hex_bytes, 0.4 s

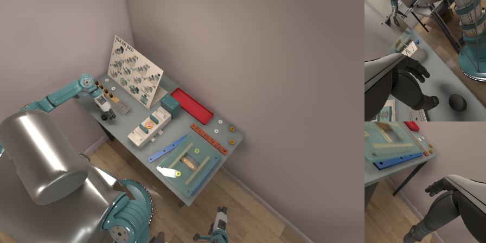R 230 1047 -1, 0 100 0, 49 0 87, 96, tips 15 -12 123, 21 106 124, 4 106 125. L -352 1042 548, 1 100 0, -75 0 66, 45, tips 15 -17 124, 24 -78 125, 6 -77 125. Base. Camera 1120, 6 90 44, 100 -7 0

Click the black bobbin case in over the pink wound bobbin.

8008008008008008000008008008008008008008008008008D39998DC8008008007D480082A8008007F480080C7E7800800800800
